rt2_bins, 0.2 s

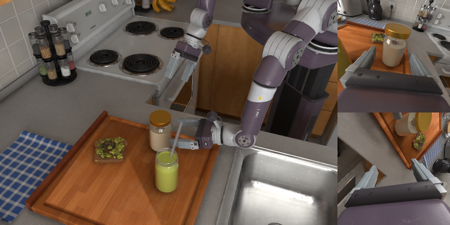R 517 -21 199, 50 19 -85, 80 27 53, 93. L 603 168 110, 73 -65 -21, -66 -75 1, 94. Camera 932 818 791, -32 -70 -63, -91 41 0

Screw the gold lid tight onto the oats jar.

0 128 128 128 128 128 128 2 114 140 141 140 139 128 0
